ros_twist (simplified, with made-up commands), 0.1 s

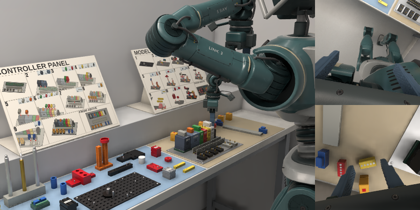R 453 -324 842, 0 0 -100, -38 92 0, 52. L 165 155 1195, 0 0 -100, 0 -100 0, 110. Base. Camera -240 1248 1416, 52 -81 -28, -84 -54 0

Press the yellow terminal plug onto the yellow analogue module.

right_twist: {linear: {x: 0.002, y: 0.000, z: -0.078}, angular: {x: 0.00, y: -0.01, z: 0.08}}
right_gripper: {position: 0.052}
left_twist: {linear: {x: 0.000, y: 0.000, z: 0.000}, angular: {x: 0.00, y: 0.00, z: 0.00}}
left_gripper: {position: 0.110}
cmd_vel: {linear: {x: 0.000, y: 0.000}, angular: {z: 0.00}}
